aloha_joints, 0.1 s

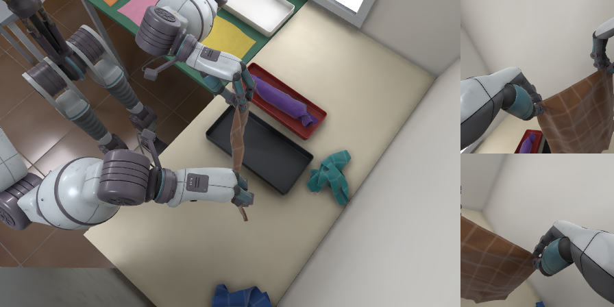R joints 38 21 -23 115 36 -71 5, 694 -37 349, 33 23 -92, 75 52 40, 0, tips 22 51 151, 30 70 154, 6 67 152. L joints 28 32 -37 141 -19 -100 65, 557 157 344, 53 4 -85, -76 -41 -50, 0, tips 22 -48 154, 32 -64 155, 6 -60 154. Torso joints 569. Base. Camera 784 -165 1047, -22 27 -94, 78 63 0
[0.484, 0.562, -0.649, 2.464, -0.329, -1.737, 1.139, 0.00, 0.022, -0.048, 0.154, 0.032, -0.064, 0.155, 0.006, -0.060, 0.154, 0.666, 0.372, -0.401, 2.015, 0.623, -1.246, 0.082, 0.00, 0.022, 0.051, 0.151, 0.030, 0.070, 0.154, 0.006, 0.067, 0.152, 0.569, 0.000, 0.000, 0.000]

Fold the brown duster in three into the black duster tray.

[0.485, 0.562, -0.649, 2.463, -0.328, -1.737, 1.139, 0.00, 0.023, -0.070, 0.145, 0.029, -0.048, 0.149, 0.007, -0.055, 0.152, 0.665, 0.373, -0.400, 2.015, 0.624, -1.246, 0.082, 0.00, 0.023, 0.063, 0.147, 0.029, 0.059, 0.150, 0.006, 0.065, 0.151, 0.569, 0.000, 0.000, 0.000]
